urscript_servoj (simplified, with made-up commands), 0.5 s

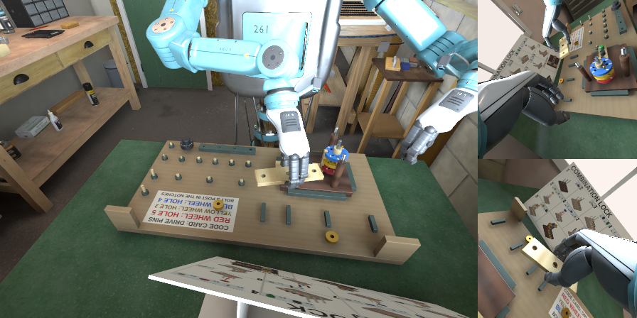R joints 75 6 -80 78 37 -72 59, 558 51 945, 0 -1 -100, 97 26 0, 35, tips 15 21 124, 24 71 126, 6 71 125. L joints 34 47 -13 99 73 -82 -31, 492 312 971, 0 0 -100, -64 77 0, 28, tips 15 -25 125, 24 -68 126, 6 -68 125. Torso joints 343. Base. Camera 925 5 1306, -74 -12 -66, -14 99 -3
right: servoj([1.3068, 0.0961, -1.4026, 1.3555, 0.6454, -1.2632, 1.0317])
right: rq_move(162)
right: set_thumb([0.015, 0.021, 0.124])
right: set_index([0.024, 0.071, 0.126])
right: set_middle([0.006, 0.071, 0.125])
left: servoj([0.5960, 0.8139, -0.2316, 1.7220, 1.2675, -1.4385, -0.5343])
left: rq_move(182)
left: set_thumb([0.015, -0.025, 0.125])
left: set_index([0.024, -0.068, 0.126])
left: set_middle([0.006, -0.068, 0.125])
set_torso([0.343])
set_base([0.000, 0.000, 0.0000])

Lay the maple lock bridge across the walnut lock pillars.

right: servoj([1.3475, 0.0875, -1.3920, 1.4133, 0.8541, -1.1772, 0.6878])
right: rq_move(201)
right: set_thumb([0.017, 0.040, 0.120])
right: set_index([0.023, 0.063, 0.124])
right: set_middle([0.007, 0.062, 0.123])
left: servoj([0.5948, 0.8136, -0.2322, 1.7211, 1.2664, -1.4369, -0.5355])
set_torso([0.344])
set_base([0.000, 0.000, 0.0001])
